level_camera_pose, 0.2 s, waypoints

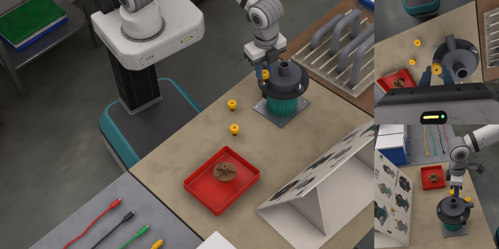R 116 1189 1114, 0 100 0, 88 1 47, 26. Camera 1368, -7 78 62, 100 9 0
R529797529500600500588501547026

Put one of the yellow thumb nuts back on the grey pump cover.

R529799528499600500600501506015
